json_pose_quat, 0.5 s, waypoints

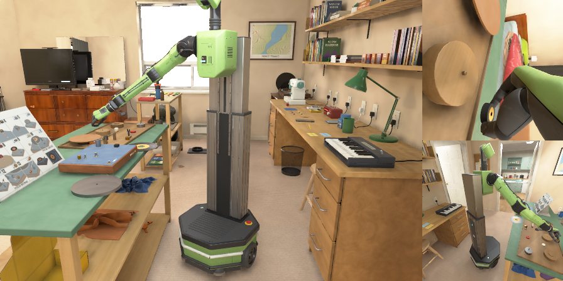R 306 -753 58, -4 -70 -71, 100 -4 -1, 16, tips 15 25 124, 15 68 125, 7 44 63, -10 42 57. Base. Camera 1458 897 475, -81 -53 -27, -55 84 0
{"arm": {"position": [0.306, -0.753, 0.058], "rotation": [0.258, 0.664, 0.645, -0.277], "gripper": 0.016, "thumb": [0.015, 0.025, 0.124], "index": [0.015, 0.068, 0.125], "middle": [0.007, 0.044, 0.063], "ring": [-0.010, 0.042, 0.057]}, "base": [0.000, 0.000, 0.000]}

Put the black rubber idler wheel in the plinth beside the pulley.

{"arm": {"position": [0.301, -0.762, 0.125], "rotation": [0.234, 0.707, 0.592, -0.307], "gripper": 0.002, "thumb": [0.016, 0.037, 0.121], "index": [0.017, 0.056, 0.122], "middle": [0.007, 0.045, 0.063], "ring": [-0.010, 0.042, 0.056]}}
